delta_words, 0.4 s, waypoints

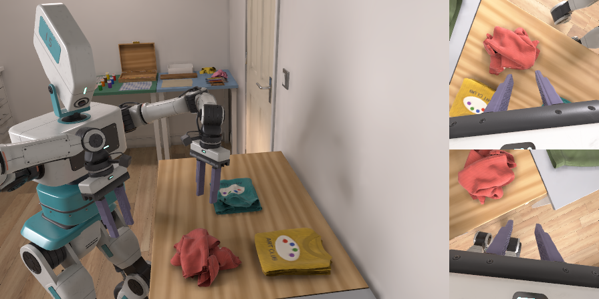R -295 606 793, 19 98 -9, -44 0 -90, 50. L -68 605 943, -10 99 -10, -70 0 72, 51. Base. Camera 795, -1 43 90, 100 2 0

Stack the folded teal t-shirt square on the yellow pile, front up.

R right 2 up 1 away 1 tipaway 0 L right 1 away 2 tipaway 0 B533502568
